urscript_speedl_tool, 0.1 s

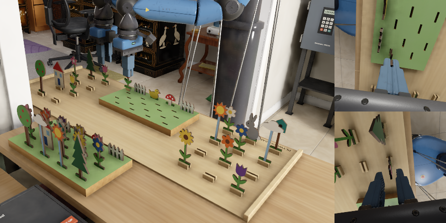R -212 410 1216, 0 100 0, 62 0 78, 24. L -112 412 1096, 0 100 0, -62 0 -78, 3. Base. Camera 516, 2 45 89, 100 -5 0

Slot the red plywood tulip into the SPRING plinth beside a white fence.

speedl(in_tool([0.000, 0.000, 0.000, 0.00, 0.00, 0.00]), a=5) # right
rq_move(189) # right
speedl(in_tool([0.000, 0.000, 0.000, 0.00, 0.00, 0.00]), a=5) # left
rq_move(254) # left
set_base([0.000, 0.000, 0.00])
